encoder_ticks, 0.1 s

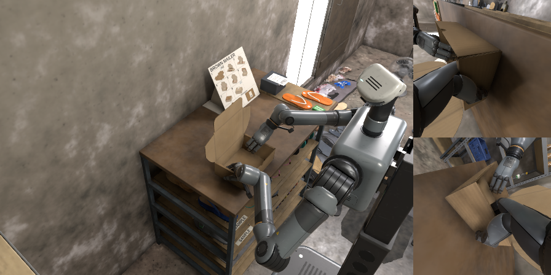R joints 12 47 -31 116 62 -54 -59, 521 -132 24, 42 3 -91, 0 100 4, 24, tips 17 32 122, 26 73 125, 6 71 125, -14 68 121. L joints 12 48 -49 121 16 -45 -43, 523 109 27, 74 19 -65, -2 97 26, 4, tips 17 -42 122, 25 -64 124, 6 -62 124, -14 -59 120. Torso joints 718. Base. Camera -34 1011 1249, 44 -59 -68, -80 -59 0
2180,2581,1697,3370,2759,1439,1377,24,17,32,122,26,73,125,6,71,125,-14,68,121,2180,2592,1493,3422,2225,1535,1553,4,17,-42,122,25,-64,124,6,-62,124,-14,-59,120,718,0,0,2048

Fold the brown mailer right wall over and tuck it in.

2182,2585,1705,3363,2775,1438,1367,8,18,38,120,25,63,123,6,62,123,-14,65,120,2161,2576,1488,3400,2171,1558,1552,0,20,-67,110,24,-51,120,6,-56,121,-14,-57,119,717,0,0,2048
